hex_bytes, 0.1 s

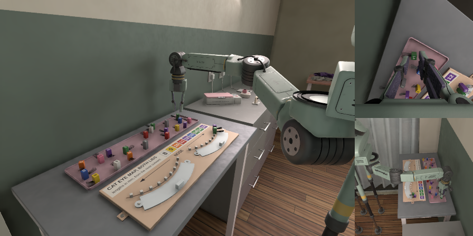R 5 333 952, 0 100 0, 99 0 -14, 24. Base. Camera 391, 0 38 92, 100 -1 0

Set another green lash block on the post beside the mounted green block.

7F880880A800800800CDB800800800
